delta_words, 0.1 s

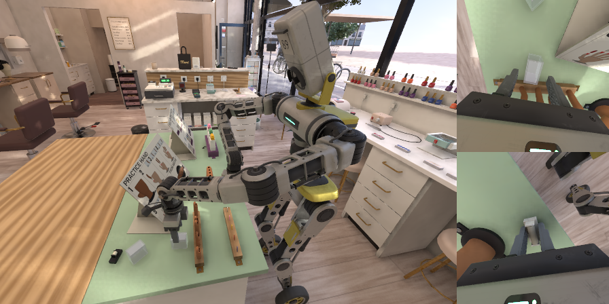R 35 683 749, 0 100 0, 97 0 -26, 23. L -177 613 457, 0 100 0, -5 0 100, 58. Base. Camera 696, 1 51 86, 100 -2 0

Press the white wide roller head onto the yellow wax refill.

R left 2 up 10 away 5 tipaway 0 close 23 L right 0 tipaway 0 B500500500
